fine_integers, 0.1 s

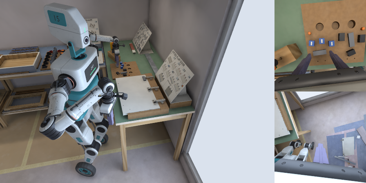R 379 -340 279, 0 0 -100, 0 -100 0, 0. L 104 671 48, 0 0 -100, 46 -89 0, 81. Base. Camera 636 -933 1028, -14 76 -64, 98 19 1
37855,-33985,27890,31389,3,30,0,10353,67106,4769,30520,7375,-28,8120,0,0,0

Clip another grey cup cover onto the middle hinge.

37840,-33976,27916,31387,2,32,0,10357,67152,4344,30528,7389,-31,8120,-14,2,1
